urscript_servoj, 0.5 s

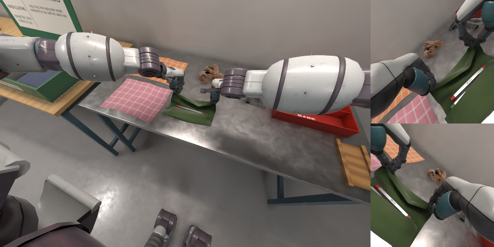R joints 118 26 -111 113 42 -61 85, 680 81 76, 3 2 -100, 94 34 3, 0, tips 22 57 149, 31 68 153, 6 70 153. L joints 107 70 -99 120 46 -49 55, 669 288 75, 3 -1 -100, -98 21 -3, 0, tips 21 -57 150, 29 -68 154, 5 -68 153. Torso joints 442. Base. Head 24 57. Camera 198 28 583, 49 22 -84, 41 -91 0
servoj([2.0631, 0.4623, -1.9313, 1.9674, 0.7269, -1.0677, 1.4861]) # right
rq_move(255) # right
set_thumb([0.022, 0.057, 0.149]) # right
set_index([0.031, 0.068, 0.153]) # right
set_middle([0.006, 0.070, 0.153]) # right
servoj([1.8688, 1.2278, -1.7215, 2.1005, 0.8104, -0.8551, 0.9563]) # left
rq_move(255) # left
set_thumb([0.021, -0.057, 0.150]) # left
set_index([0.029, -0.068, 0.154]) # left
set_middle([0.005, -0.068, 0.153]) # left
set_torso([0.442])
set_base([0.000, 0.000, 0.0000])
set_head([0.4212, 1.0014])

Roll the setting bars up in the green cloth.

servoj([2.0684, 0.4708, -1.9364, 2.0032, 0.6915, -1.0893, 1.5149]) # right
set_thumb([0.025, 0.076, 0.141]) # right
set_index([0.029, 0.053, 0.146]) # right
set_middle([0.006, 0.064, 0.150]) # right
servoj([1.8602, 1.2554, -1.7160, 2.1415, 0.7686, -0.8568, 0.9821]) # left
set_thumb([0.025, -0.079, 0.140]) # left
set_index([0.029, -0.050, 0.146]) # left
set_middle([0.007, -0.060, 0.150]) # left
set_head([0.4196, 1.0009])
